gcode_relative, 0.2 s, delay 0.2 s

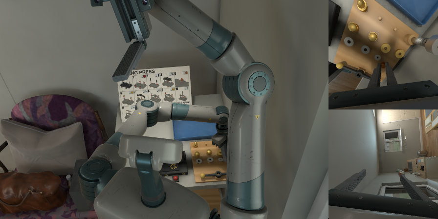R -1 -7 1904, -93 -35 9, 0 -25 -97, 128. L 659 -7 905, -6 -18 -98, 95 -31 0, 16. Base. Camera -316 -307 2119, 63 41 -66, 49 -87 -7

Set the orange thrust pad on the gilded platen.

T1 G91 G1 X-0.5 Y0.5 Z0.0
T2 G91 G1 X-40.3 Y22.8 Z8.0 A0.0 B0.0 C0.0 S0.0
